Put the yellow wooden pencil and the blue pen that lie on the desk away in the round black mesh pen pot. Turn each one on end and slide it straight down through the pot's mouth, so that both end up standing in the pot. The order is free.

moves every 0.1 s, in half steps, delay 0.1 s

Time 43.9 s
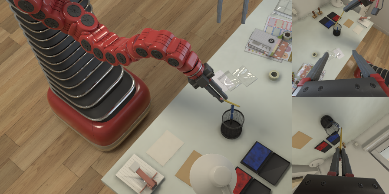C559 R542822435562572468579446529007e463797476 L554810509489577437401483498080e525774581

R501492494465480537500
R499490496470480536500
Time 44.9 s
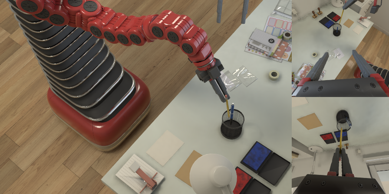C559 R543820434543578455582486555007e474785487 L554810509489577437401483498080e525774581

R496530498
R495556496
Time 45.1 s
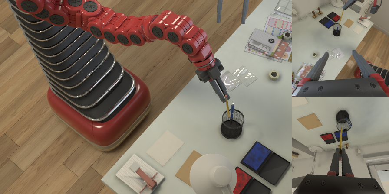C559 R543820434543578455582486555007e474786487 L554810509489577437401483498080e525774581

R493574498
R493588498
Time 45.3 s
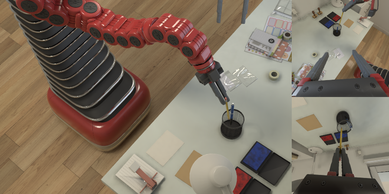C559 R543825433543578455582486555007e473788486 L554810509489577437401483498080e525774581

R494590499
R497586500
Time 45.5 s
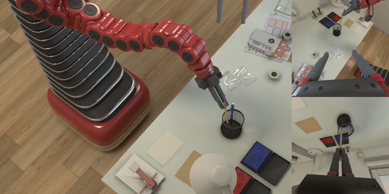C559 R543832433543579455583486555007e472794486 L554810509489577437401483498080e525774581

R497578500
R496562501
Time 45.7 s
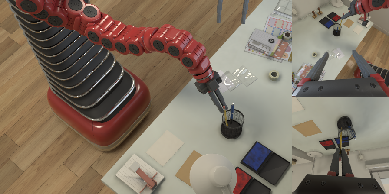C559 R543839433543578455583486555007e471799486 L554810509489577437401483498080e525774581

R496544501
R497526500
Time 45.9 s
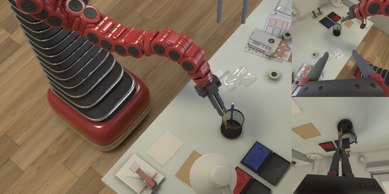C559 R543844433543579455583486555007e470802486 L554810509489577437401483498080e525774581

R497516500
hold
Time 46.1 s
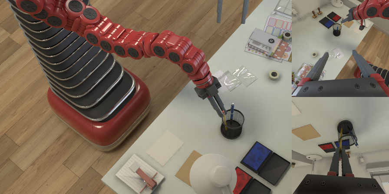C559 R543847433543578455582486555007e470804486 L554810509489577437401483498080e525774581

hold
hold
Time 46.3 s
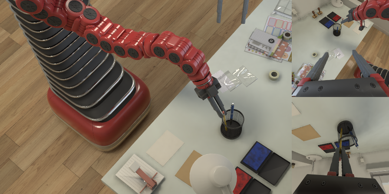C559 R543847433543578455582486555007e470805486 L554810509489577437401483498080e525774581

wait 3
R496500501
hold
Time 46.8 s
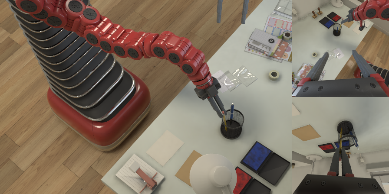C559 R543847433543578455582486555007e470805486 L554810509489577437401483498080e525774581

hold
R497500500501500502527
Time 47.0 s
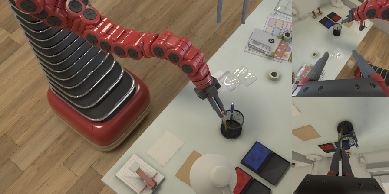C559 R543847433543578455582486555007e469805486 L554810509489577437401483498080e525774581

hold
hold
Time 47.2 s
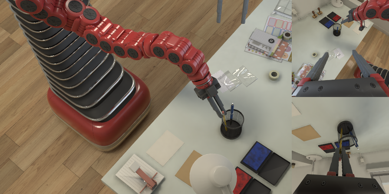C559 R543848433543578455582486555015e469805486 L554810509489577437401483498080e525774581

R497496500500500500500
hold
